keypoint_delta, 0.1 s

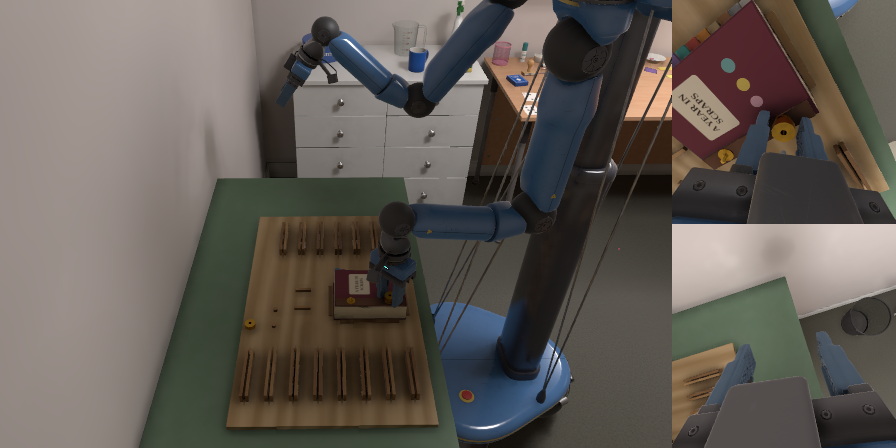R -148 658 1436, -54 84 6, 12 0 99, 70. L 125 891 862, 0 100 0, 72 0 -69, 33. Base. Camera 973, 0 62 79, 100 0 0

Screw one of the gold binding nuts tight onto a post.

R500500500 L499500500514501523488501476 B500500500
